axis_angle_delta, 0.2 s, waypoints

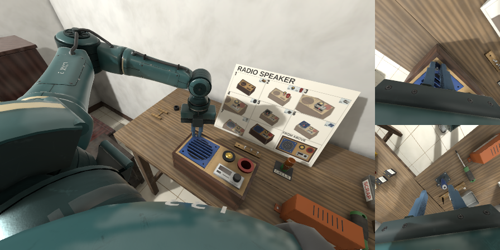R 334 -435 1063, 1 0 -100, 36 93 1, 49. L 404 241 914, 0 0 -100, 54 -84 0, 13. Base. Head 37 45. Camera 94 49 1321, 56 43 -71, 61 -80 0

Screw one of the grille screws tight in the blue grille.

right position: 0.0 0.0 0.0
left position: -0.1 0.2 0.0; rotation: 0.00 0.00 1.00 30.5
base: 0.0 0.0 0.0
